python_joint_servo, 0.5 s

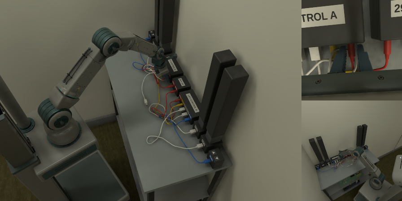R joints -3 47 2 86 -17 30 37, 708 24 38, 30 -10 -95, -33 -94 0, 19. Torso joints 546. Base. Camera -1 -788 1168, 37 50 -78, 81 -59 0
arm.servo_j([-0.059, 0.827, 0.031, 1.508, -0.292, 0.532, 0.642])
arm.gripper.move(0.019)
torso.move(0.546)
base.move(0.000, 0.000, 0.000)

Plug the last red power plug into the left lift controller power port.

arm.servo_j([-0.130, 0.748, -0.042, 1.567, -0.279, 0.560, 0.766])
